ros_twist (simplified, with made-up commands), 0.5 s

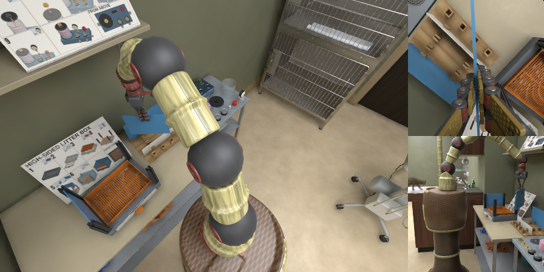R 665 -156 328, 1 0 -100, -69 73 -1, 3. Base. Camera 27 134 1075, 37 -44 -82, -76 -65 0

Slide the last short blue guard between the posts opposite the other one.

twist: {linear: {x: -0.085, y: 0.131, z: 0.113}, angular: {x: 0.00, y: 0.00, z: -0.69}}
gripper: {position: 0.000}
cmd_vel: {linear: {x: 0.000, y: 0.000}, angular: {z: 0.000}}
